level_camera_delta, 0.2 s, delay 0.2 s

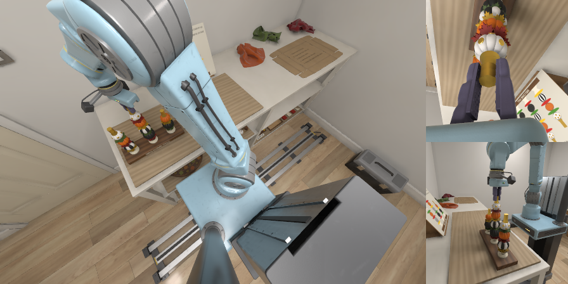R -324 418 363, 0 100 0, -90 0 43, 17. Camera 700, 0 89 46, 100 0 0

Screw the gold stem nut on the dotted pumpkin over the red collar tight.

R506500505500604500493
